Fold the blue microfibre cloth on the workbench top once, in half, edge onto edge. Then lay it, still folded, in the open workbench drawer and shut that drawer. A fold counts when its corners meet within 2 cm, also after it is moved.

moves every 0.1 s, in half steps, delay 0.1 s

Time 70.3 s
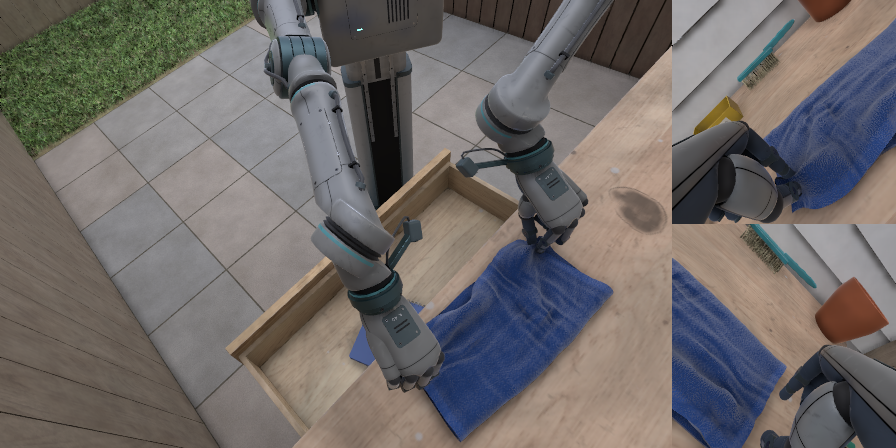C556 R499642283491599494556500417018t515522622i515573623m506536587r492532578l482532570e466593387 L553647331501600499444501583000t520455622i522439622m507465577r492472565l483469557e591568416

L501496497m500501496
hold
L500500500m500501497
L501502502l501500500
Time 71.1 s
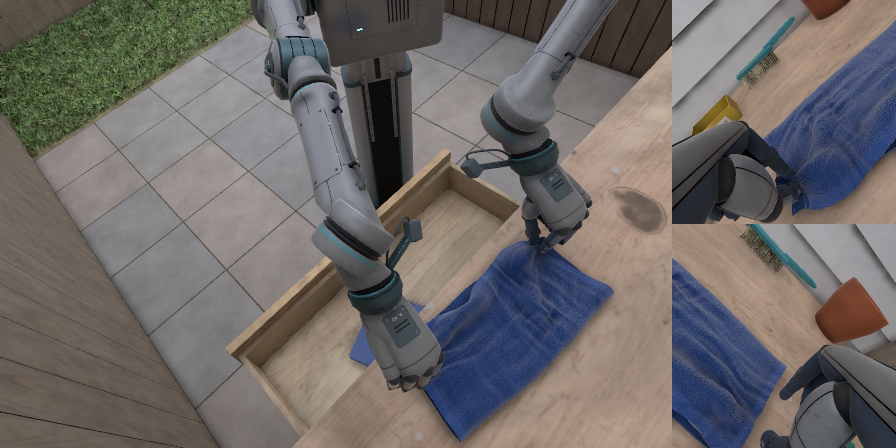C556 R499642283491599494556500417018t515522622i515573623m506536587r492532578l482532570e466594387 L553648330500600499444500583000t520455622i522439622m507467572r492471564l483469556e591568416

L504524494
L503518497497502499500
L502512499497500499500t499476488
hold
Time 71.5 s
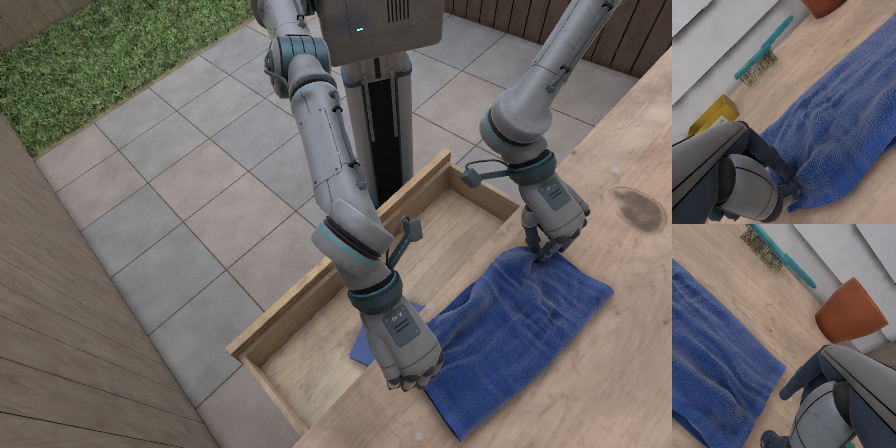C556 R499642283491599494556500417018t515522622i515573623m506536587r492532578l482532570e466593387 L554652329502600497445503583000t520455622i522440622m507467571r492471564l483469556e591570414

hold
hold
Lt498480490i497520493m500501500r499500500l500500502
Lt496497496i496508497m500500505r499500504l501501505
Lt497518500i497493500m500500509r499499511l500500507
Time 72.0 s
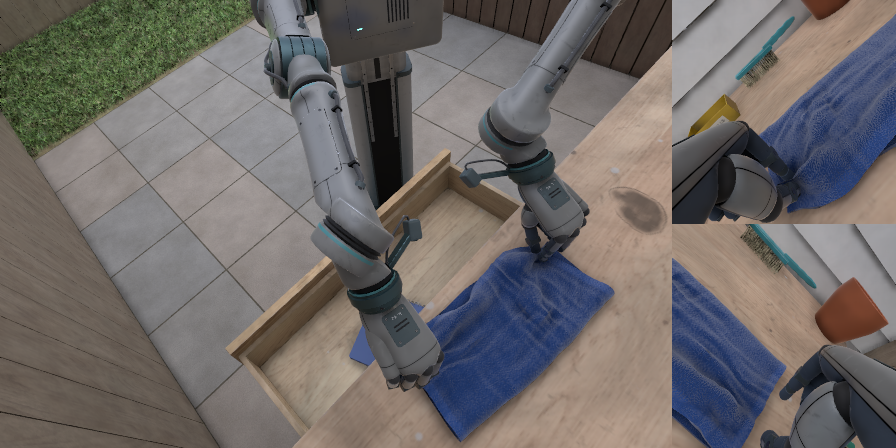C556 R499642283491599494556500417018t515522622i515573623m506536587r492532578l482532570e466593387 L554652329502600496444504583000t517454622i518439622m506467572r492471565l483469557e591570414

Lt499523500i498487501m500498508r499499508l500499509
Lt499525500i498484501m500499506
Lt499519499i497485501m500499503r500499503
Lt500514499i498487500m500499503r500499503l500500502
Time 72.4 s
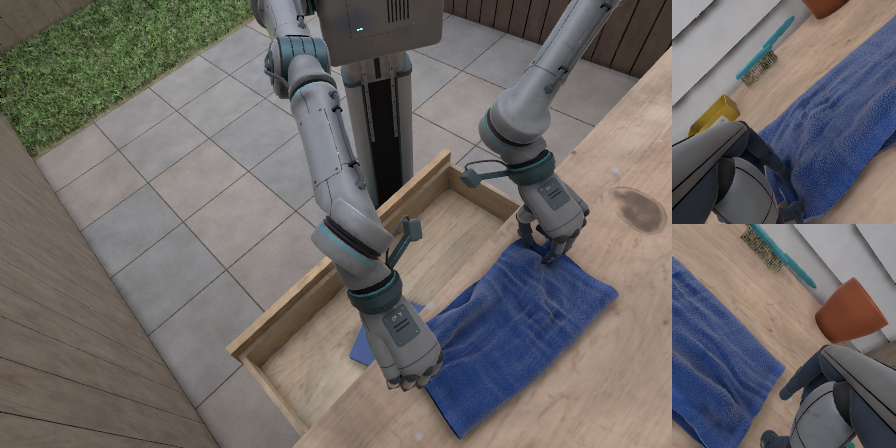C556 R499642283491599494556500417018t515522622i515573623m506536587r492532578l482532570e466593387 L554652329502600496444504583014t515477621i516430623m506466581r491470574l483469565e591571414

Lt500506500m500499503r500499503l500499502
Lt500498500i500505500m500499504r500499501l500499504
Lt501485499i502518498m500500499r500501497l501500500
Lt500498501i501502500m500499503r500500501l500499503
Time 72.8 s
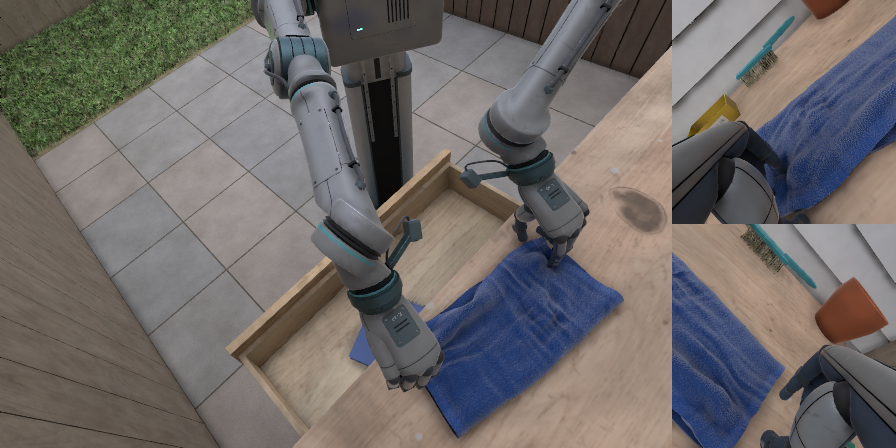C556 R499642283491599494556500417018t515522622i515573623m506536587r492532578l482532570e466593387 L554652329502600496444504583024t515484621i514425623m507465584r491469578l483468568e591571414

Lt500500501i500498500r500500501
Li500496501
Lt500493499i500505500m500500499r500500498l500501500
Lt501485497i502514498m500502496r500501496l501501496
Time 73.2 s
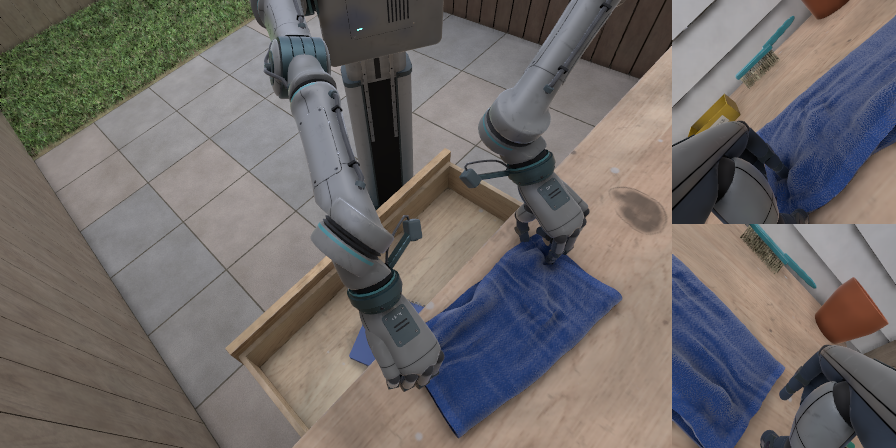C556 R499642283491599494556500417018t515522622i515573623m506536587r492532578l482532570e466593387 L554652329502600496444504583019t515481622i515430623m507464587r491469579l482467570e591571414

hold
Lt500493499i501508499m500502496r500501496l502501496
Lt500501501i500501500m500502496r500501496l501501496
Li499498500m500502496r500501496l501501496
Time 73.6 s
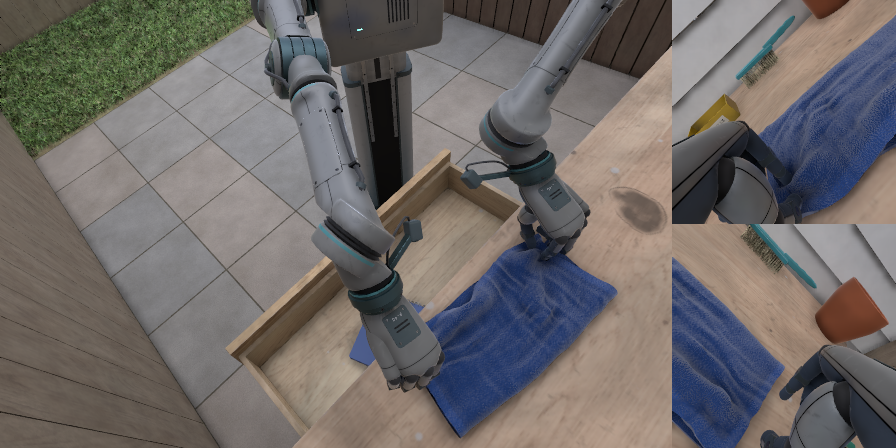C556 R499642283491599494556500417018t515522622i515573623m506536587r492532578l482532570e466593387 L554652329502600496444504583000t516467620i517440622m507466582r491470575l483469565e591571414

Lt500500501i500501500m500501496r500501496l500500498
Lm500499498r500500497l500499501
Lm500499501r500500499l500499503
Lt499499501m500498503r500499501l500499504
Lm500499504r500499502l500499504
Lm500499504l500499504
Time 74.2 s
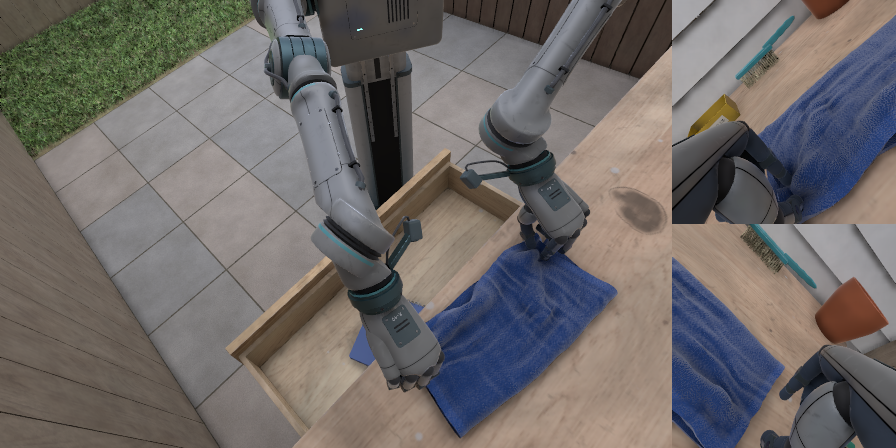C556 R499642283491599494556500417018t515522622i515573623m506536587r492532578l482532570e466593387 L554652329502600496444504583000t515468621i516440622m507466580r492470573l483469564e591571414

Lm500499503r500500501
Lt500499500i500502500m500499502r500500501l500500503
hold
Lm500500501
L501504502t500502500i500498500m500500501r499500500l500499502
L501502502t500510500i499489501m500499502r500500501
Lt500516500i499482501m500499502r500500501l500499502
Lt500515500i499481501m500499502r500500501l500499502
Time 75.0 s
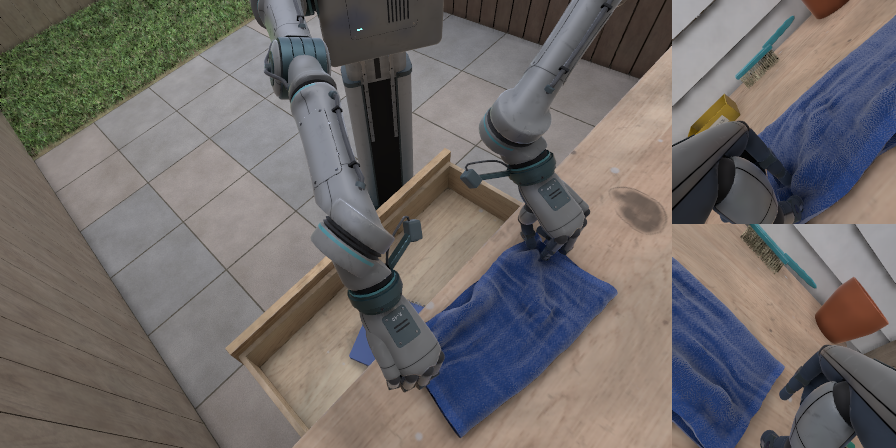C556 R499642283491599494556500417018t515522622i515573623m506536587r492532578l482532570e466594387 L554652329502600496444504583003t515470622i516439622m507465585r491469577l482468568e591570414

Lt500510500i500483500
Li500487499
Li500491499l500500501
Li500494499
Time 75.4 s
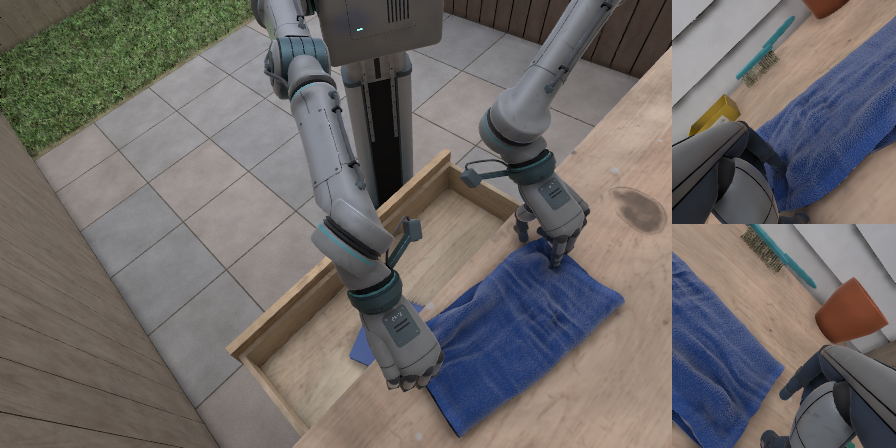C556 R499642283491599494556500417018t515522622i515573623m506536587r492532578l482532570e466594387 L554652329502600496444504583028t515484622i515419623m507464586r491469578l482467570e591570414

hold
Li500499499
Li499501499
Li499502500
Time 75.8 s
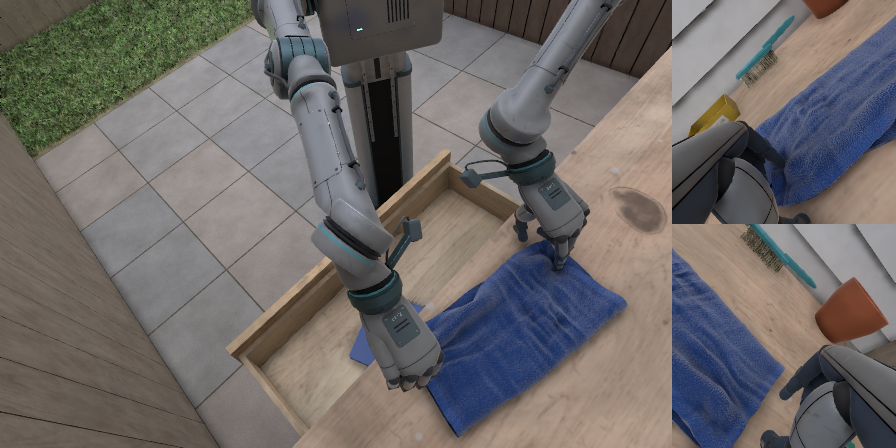C556 R499642283491599494556500417018t515522622i515573623m506536587r492532578l482532570e466594387 L554652329502600497444504583031t515485622i515415622m507464587r491469578l482468570e591570414

Li499503500
L500492500
L500480500i500507501
L502474499499502498500t500491500i501516501
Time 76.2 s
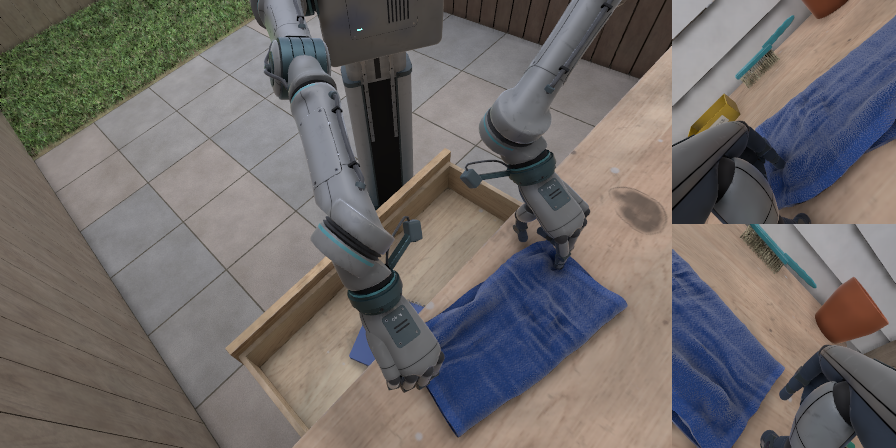C556 R499642283491599494556500417018t515522622i515573623m506536587r492532578l482532570e466594387 L554652329502600497444504583030t515485622i514416622m507464586r491469578l482468570e591570414

L502474499497502497500
Re503494501 L504482499492502497500t500492500i501511500
L506492498492504495500t500496500
L506496498492504495500t500497500i500502500
